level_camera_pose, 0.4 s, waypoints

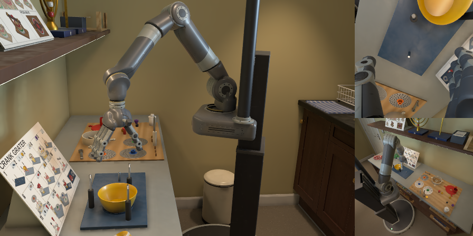R -222 503 1236, 0 100 -2, -84 -1 -55, 152, tips 0 -93 176, 30 91 178, 0 91 178, -30 90 178. Base. Camera 672, 1 28 96, 100 -3 0
R445626559500600498416499445152t500500500i500500500m500500500r500500500 B500500500

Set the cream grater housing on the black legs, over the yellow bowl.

R430631592500600499408500462152
